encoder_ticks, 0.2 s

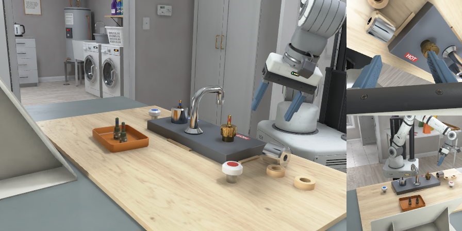R joints -59 25 92 -20 78 -7, 384 388 944, 17 -36 -92, 93 -26 27, 71. Torso joints 359. Camera 765 1055 1117, -21 -94 -26, -98 21 3
1381,2327,3090,1822,2938,1969,71,359

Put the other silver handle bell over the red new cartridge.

1351,2357,3068,1795,2968,1911,71,359
